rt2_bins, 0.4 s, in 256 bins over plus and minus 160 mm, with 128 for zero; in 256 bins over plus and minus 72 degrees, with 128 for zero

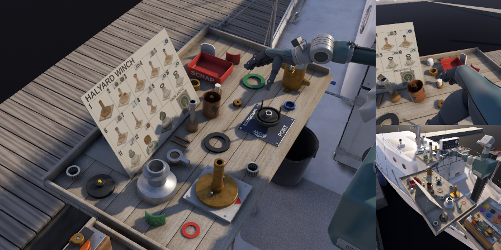R 544 -326 177, 30 58 -76, 91 -40 6, 96, tips 15 -12 123, 21 106 124, 4 106 125, -13 107 122, -28 104 102. Base. Camera 44 729 1094, 42 -57 -71, -80 -61 1

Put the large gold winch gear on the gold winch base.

0 125 127 124 132 132 126 0 128 128 128 128 128 128 128 128 128 128 128 128 128 128 128 128 128 128
